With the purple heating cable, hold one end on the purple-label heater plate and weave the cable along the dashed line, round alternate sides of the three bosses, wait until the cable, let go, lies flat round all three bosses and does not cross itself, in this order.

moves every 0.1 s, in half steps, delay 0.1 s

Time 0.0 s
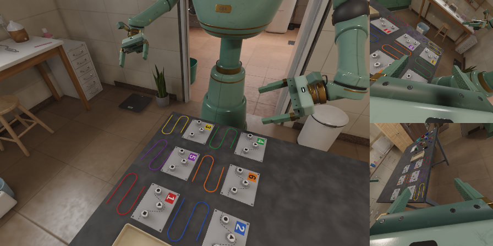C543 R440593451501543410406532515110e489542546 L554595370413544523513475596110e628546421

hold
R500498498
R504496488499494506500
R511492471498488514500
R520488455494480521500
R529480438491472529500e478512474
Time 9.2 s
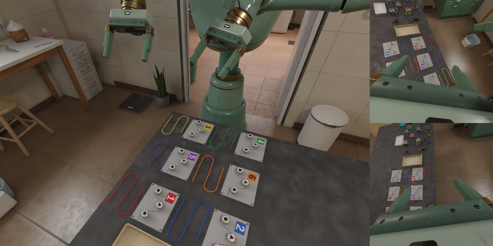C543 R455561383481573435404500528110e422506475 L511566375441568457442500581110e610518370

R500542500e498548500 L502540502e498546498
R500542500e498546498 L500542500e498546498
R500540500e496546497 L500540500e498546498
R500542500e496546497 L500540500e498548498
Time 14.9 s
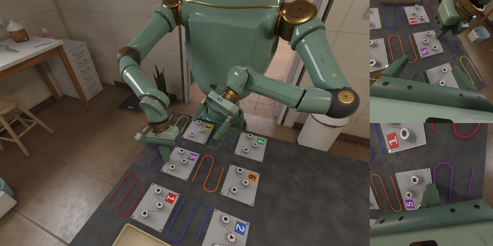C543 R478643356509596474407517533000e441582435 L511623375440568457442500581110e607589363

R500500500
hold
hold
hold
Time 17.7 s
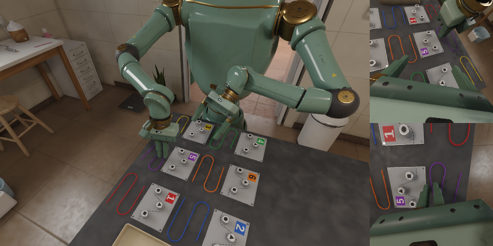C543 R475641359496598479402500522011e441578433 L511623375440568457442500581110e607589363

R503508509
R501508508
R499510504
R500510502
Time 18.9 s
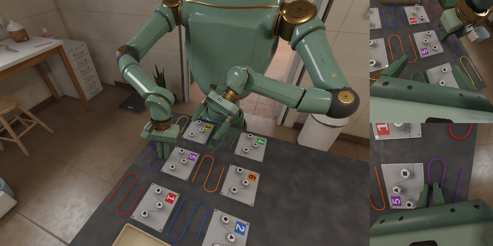C543 R475644361496598479402500522011e441580434 L511623375440568457442500581110e607589363

R500500502500500500489
hold
hold
hold
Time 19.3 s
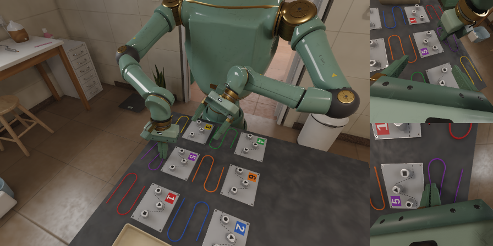C543 R475644361496598479402500522001e441580434 L511623375440568457442500581110e607589363

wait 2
R504482501500506502500
R510466502500516502500
R517466505498524502500
R521476508496530501500
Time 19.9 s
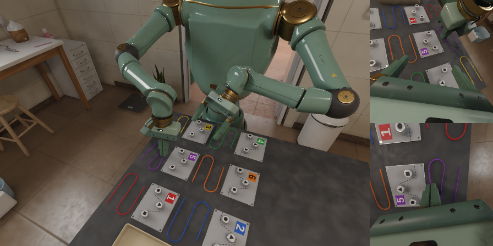C543 R476640361493598479404500529001e440578433 L511623375440568457442500581110e607589363

R523488506496534501500
R525498506498534502500
R525504506498530502500
R521506506498524502500
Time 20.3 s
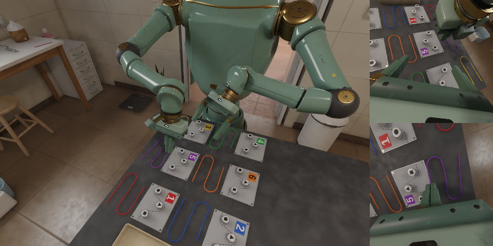C543 R481638362487597479414500551001e443576431 L511623375440568457442500581110e607589363

R512504504500514502500
hold
hold
hold
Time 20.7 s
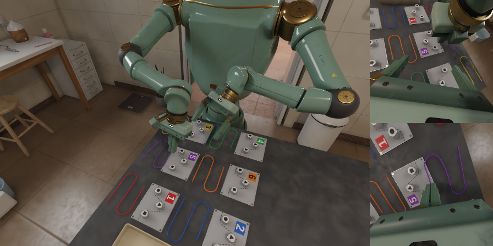C543 R483639363484597480419499559001e445576429 L511623375440568457442500581110e607589363

R502502500
R502506500498500498500
R504510499
R502510498
R502510500
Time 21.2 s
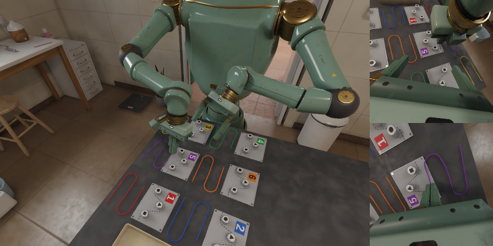C543 R484640363485597479419500559001e445577429 L511623375440568457442500581110e607589363

R500510502
R500510502
R500510500
R502510500
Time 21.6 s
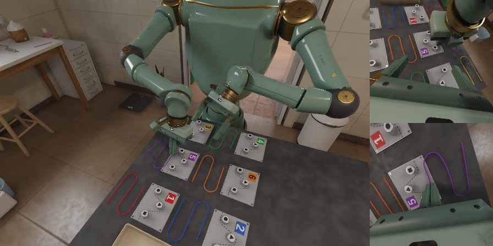C543 R484643363485597479419500559001e446579429 L511623375440568457442500581110e607589363

R502512500
R500498500
hold
R500500500
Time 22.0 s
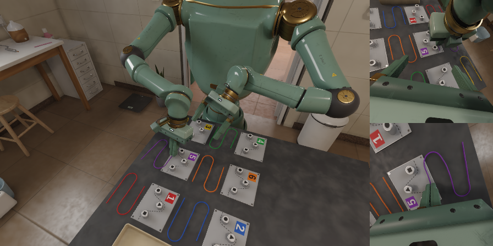C543 R484643363485597479419500559001e446579429 L511624375441568457442500581110e607589363

hold
hold
hold
R500498502500502500510
R497498504500502500508
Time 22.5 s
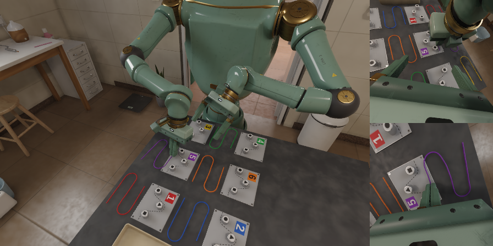C543 R484643363485597479419500559001e446579429 L511623375440568457442500581110e607589363

hold
R500496502 L498500502500500500460
R500482502 L488502500500500500460
R494466501500498500528 L478506500500500500460
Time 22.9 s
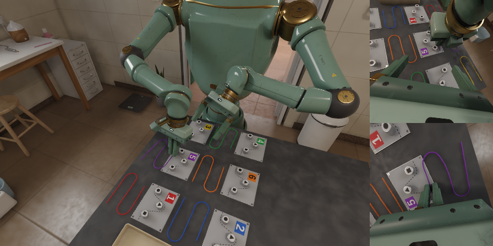C543 R483643363485597479420500559008e446579430 L511623375440568457442500581108e607589363

R470460497502498498500 L469510501500500500460
R444466493503498496500 L465514500500500500460
R426482492503496496500 L457520501500502500461
R422502493504496499500 L455524501
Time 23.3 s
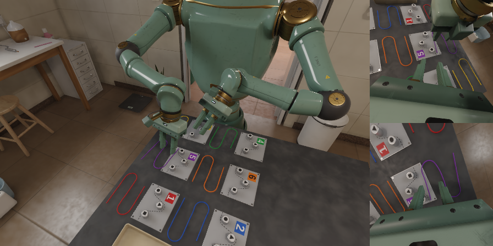C543 R477636362486597480419500558036e442575431 L505626375441568457442500581028e601591363

R422514493504496499500 L462524500
R426516492502496498500 L472524499
R440512494 L482522501
R458510497502498500500 L488518502
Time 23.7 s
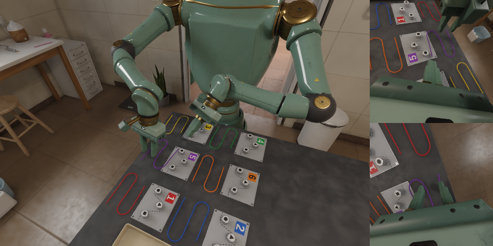C543 R461638360488598482417500556036e437576435 L496631375440568458442500582000e594594364

R478504498 L494512501
R494500499500500500500
hold
hold
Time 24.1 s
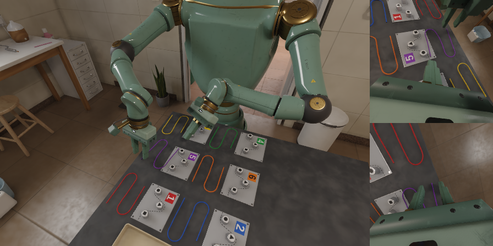C543 R455639360489598483416500555036e436576436 L494634375440568458442500582000e592595365

hold
hold
L489500492
L475504482
L460508471
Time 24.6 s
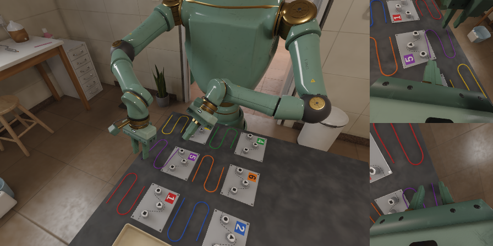C543 R455639360489598483417500555036e436576436 L493634373440568458442500582000e592595365

L457510468
L467514476
L482518487
hold
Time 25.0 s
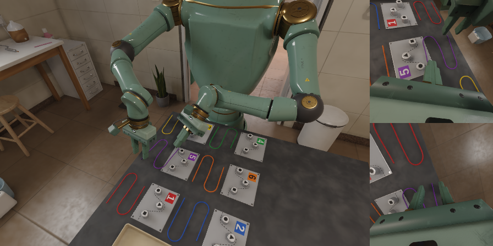C543 R455639360489598483417500555036e436576436 L485637368440568458442500582000e586594365

L498504500
hold
hold
hold
L502502500
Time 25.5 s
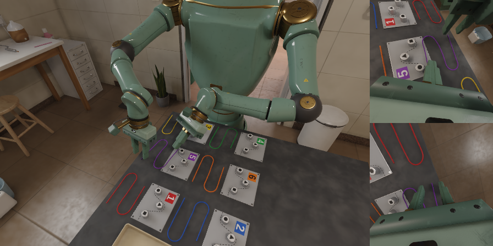C543 R455639360489598483417500555036e436576436 L484638367440568458442500582000e585594365

L502508502
L502512502
L500512502
L500510500
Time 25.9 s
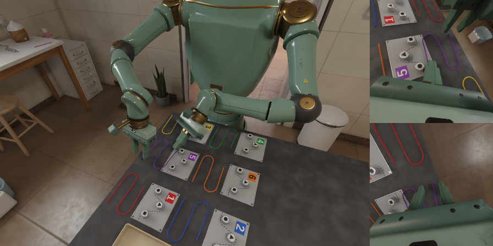C543 R455639360489598483417500555036e436576436 L484640368440568458442500582000e585595366

L500498500
hold
L500500500
hold
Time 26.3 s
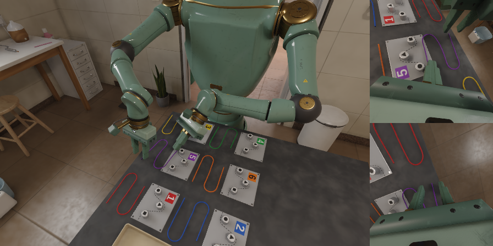C543 R455639360489598483417500555036e436576436 L484640368440568458442500582000e585595366

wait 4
L500502500
hold
hold
hold
R500502500500500500478
R500506500 L500502500
R500510502
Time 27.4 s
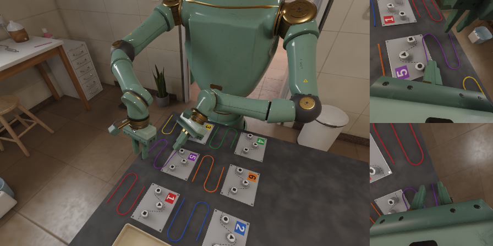C543 R455639360489598483417500555016e436576436 L484640368440568458442500582000e585595366

R502510502
R502512500
R500512500
R500510500
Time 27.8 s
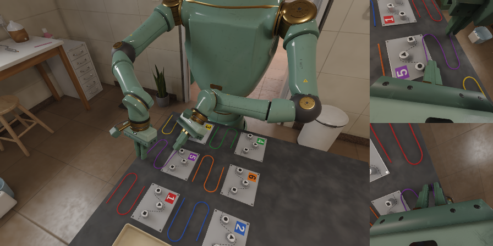C543 R455642360489598483417500555014e436577436 L484640368440568458442500582000e585595366

R500510502
R500510500
R500512500
R502510500
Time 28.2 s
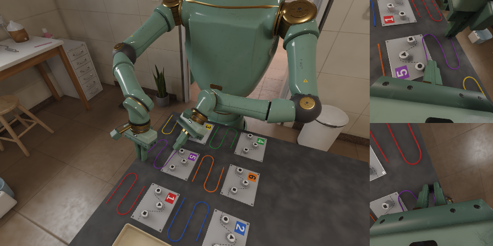C543 R455644360489598483417500555014e437579437 L484640368440568458442500582000e585595366

R500500500
hold
hold
hold
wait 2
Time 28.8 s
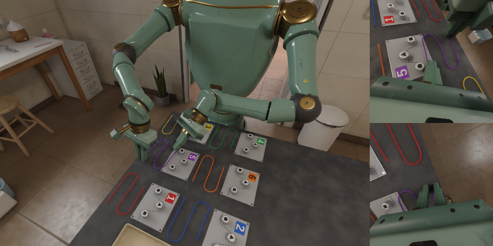C543 R455644360489598483416500555014e437579437 L484640368440568458442500582000e585595366

R502500500500500500486
hold
hold
hold
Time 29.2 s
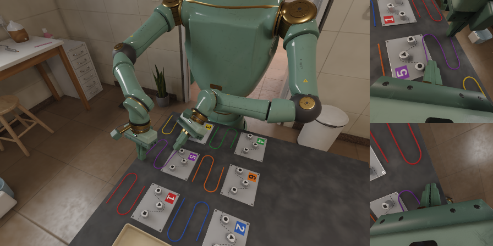C543 R455644360489598483417500555001e437579437 L484640368440568458442500582000e585595366

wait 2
R503480494496496501500
R506456489489490502500
R507428483485484504500
R510412477481478503500
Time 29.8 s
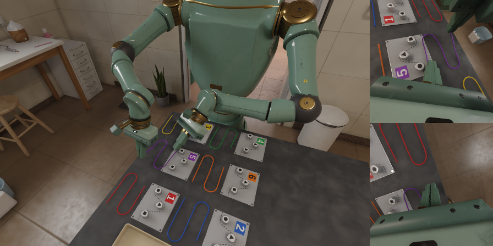C543 R456638358489597478414502551001e436577437 L484640368440568458442500582000e585595366

R515400470481476503500
R520402467481478505500
R524406464479476505500
R527410460477474504500
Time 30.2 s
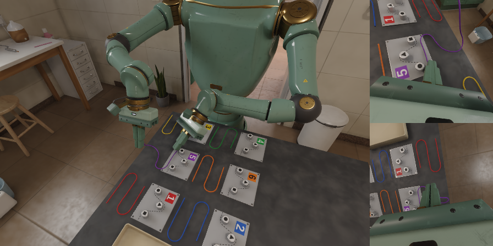C543 R460618352491592462406505535001e433570437 L484640368440568458442500582000e585595366

R528410456475472506500
R532412455477474506500
R535408451477474504500
R535410451477474504500
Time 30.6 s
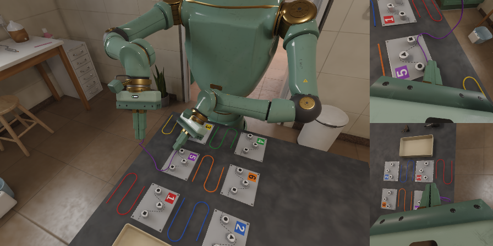C543 R466599342497584446401506515001e433564435 L484640368440568458442500582000e585595366

R535410449477474504500
R537410449477474504500
R537416451477476504500
R532424455479480503500
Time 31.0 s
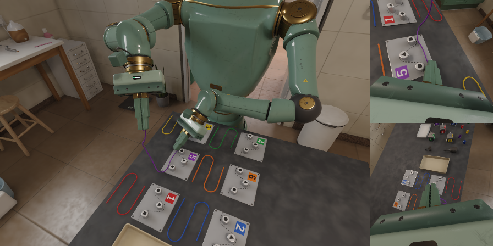C543 R474579331506574433400503495001e438559430 L484640368440568458442500582000e585595366

R526440464485484504500
R518456475489488502500
R508478487494494501500
hold
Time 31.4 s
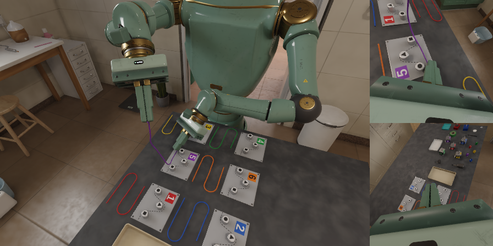C543 R479568324512568427401500484001e443554426 L484640368440568458442500582000e585595366

hold
hold
hold
hold
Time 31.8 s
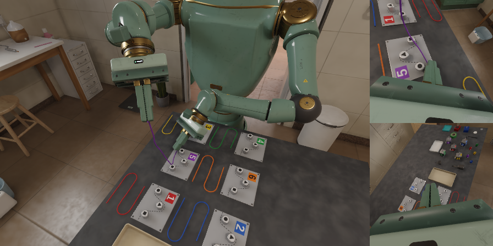C543 R479568324512567427401500483001e443554426 L484640368440568458442500582000e585595366

hold
hold
hold
hold
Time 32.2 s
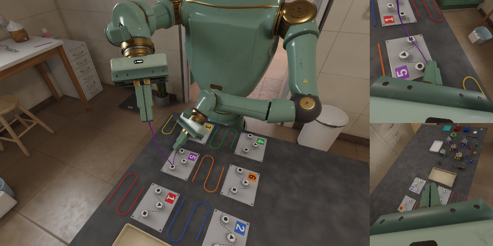C543 R478568324512567427401500484001e443554426 L484640368440568458442500582000e585595366

hold
hold
hold
hold
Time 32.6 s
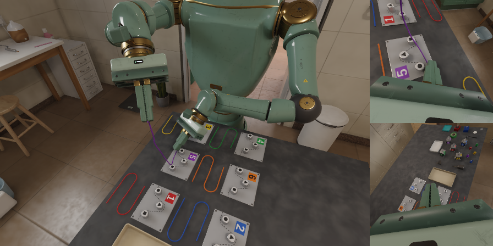C543 R478568324512567427401500484001e443554426 L484640368440568458442500582000e585595366

hold
hold
hold
hold
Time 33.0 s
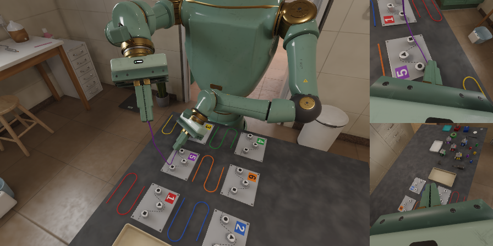C543 R478568324512567427401500484001e443554426 L484640368440568458442500582000e585595366

hold
hold
R520498499500498500500
R543498499500496500500
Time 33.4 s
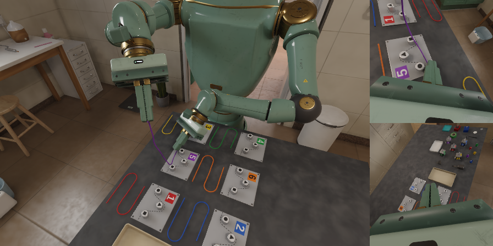C543 R479568324512567427401500483001e443554426 L484640368440568458442500582000e585595366

R569498499498494500500
R587498502498492500500
R598498508500490500500
R601500517502488500500
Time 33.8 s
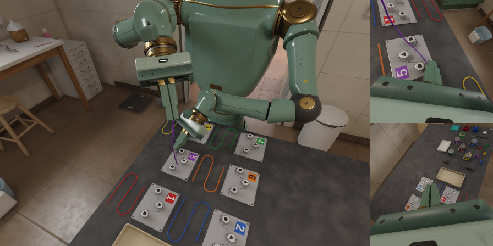C543 R494568324516566427402500479001e448554423 L484640368440568458442500582000e585595366

R598500531502488500500
R592502544502490500500
R586504555502490500500
R579506564502490500500
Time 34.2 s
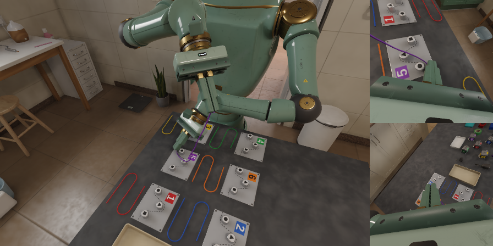C543 R515568331522568429404500471001e454553419 L484640368440568458442500582000e585595366

R575508571502490500500
R571512573502492500500
R566516566504492501500
R558522554504492501500
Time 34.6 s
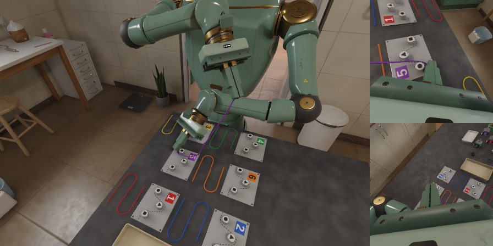C543 R530570346526568431406500465001e456553419 L484640368440568458442500582000e585595366

R549532535502492500500
R538542512
R529552485500496500500
R522558465
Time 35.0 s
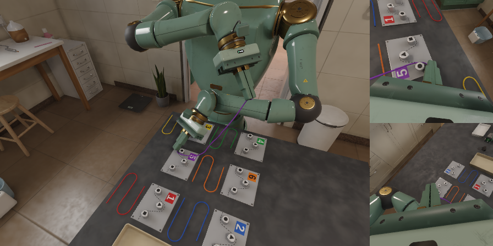C543 R540577352528569433408500461001e459555417 L484640368440568458442500582000e585595366

R514550464498500500500
R507536471498500500500
R501518484
hold
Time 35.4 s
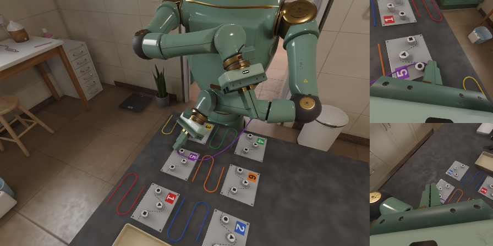C543 R543587345529569433408500460001e464562416 L484640368440568458442500582000e585595366

hold
hold
hold
R491502482498502498500
R478504462496504497500
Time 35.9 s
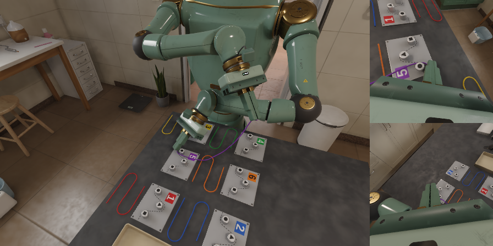C543 R543587344529568433408500460001e464562416 L484640368440568458442500582000e585595366

R465508441494506499500
R454510425492508497500
R445510418490510496500
R437510416488510496500
